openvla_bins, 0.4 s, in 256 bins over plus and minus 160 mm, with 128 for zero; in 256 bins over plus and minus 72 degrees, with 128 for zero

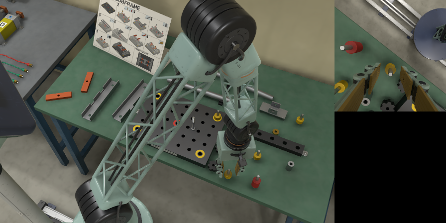R 244 232 1414, 3 58 82, -100 8 -2, 54. Base. Camera 1368, -4 -57 -82

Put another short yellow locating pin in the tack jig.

129 138 142 128 128 128 79 128 128 128
